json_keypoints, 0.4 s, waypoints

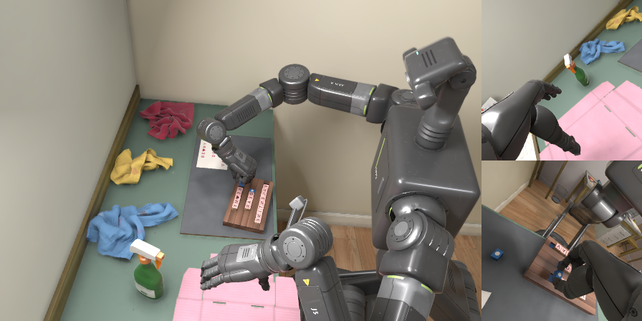R 451 -111 65, 0 0 -100, -100 0 0, 5, tips 15 33 124, 16 61 125, 7 45 63, -10 43 56, -22 41 51. L 377 350 276, 0 0 -100, -100 0 0, 96, tips 15 12 123, 21 -106 124, 4 -106 125, -13 -107 122, -28 -104 102. Base. Camera 337 762 1014, 10 -71 -70, -97 -22 8
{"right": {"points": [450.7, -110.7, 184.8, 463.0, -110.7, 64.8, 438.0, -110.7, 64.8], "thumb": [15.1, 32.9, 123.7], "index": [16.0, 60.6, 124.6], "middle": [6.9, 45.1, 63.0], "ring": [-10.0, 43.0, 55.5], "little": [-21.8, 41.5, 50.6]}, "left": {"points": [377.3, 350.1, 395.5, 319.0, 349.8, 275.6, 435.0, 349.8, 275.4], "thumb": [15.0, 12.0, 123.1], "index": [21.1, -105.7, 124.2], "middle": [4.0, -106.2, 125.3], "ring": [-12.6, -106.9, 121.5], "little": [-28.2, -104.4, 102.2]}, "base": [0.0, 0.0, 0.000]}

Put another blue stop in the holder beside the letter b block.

{"right": {"points": [452.8, -110.6, 174.8, 462.2, -109.8, 54.8, 442.2, -109.3, 54.9], "thumb": [16.1, 43.8, 120.0], "index": [16.8, 50.8, 121.6], "ring": [-10.2, 43.3, 55.3], "little": [-21.0, 40.6, 51.3]}, "left": {"points": [377.3, 349.8, 395.5, 319.1, 349.7, 275.5, 435.1, 349.7, 275.4]}, "base": [-0.1, -0.3, 0.000]}
